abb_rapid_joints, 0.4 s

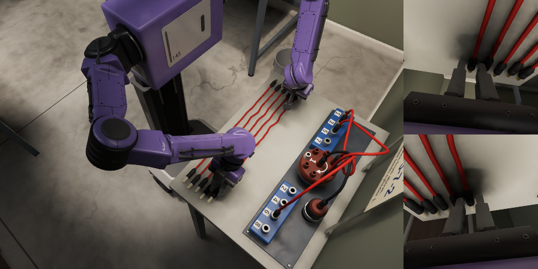R joints 103 37 54 107 50 100 -54, 463 -237 33, 2 -42 -91, 100 5 0, 21. L joints 127 15 23 112 89 65 -37, 438 254 34, -2 42 -90, -100 -5 0, 21. Torso joints 784. Base. Camera 645 -455 867, -37 34 -86, 73 69 -4
T_ROB_R: MoveAbsJ [102.8,37.3,54.0,107.0,50.4,99.9,-54.1], vmax, fine, tool0;
T_ROB_R: g_MoveTo 21.0;
T_ROB_L: MoveAbsJ [126.7,15.2,22.8,111.6,89.0,64.9,-37.4], vmax, fine, tool0;
T_ROB_L: g_MoveTo 21.0;
Set_torso [784.3];
Set_base [0.0,0.0,0.0];

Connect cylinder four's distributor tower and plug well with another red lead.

T_ROB_R: MoveAbsJ [100.8,37.4,53.4,106.0,49.4,97.9,-53.1], vmax, fine, tool0;
T_ROB_L: MoveAbsJ [124.2,15.2,21.9,110.6,87.6,63.3,-35.5], vmax, fine, tool0;
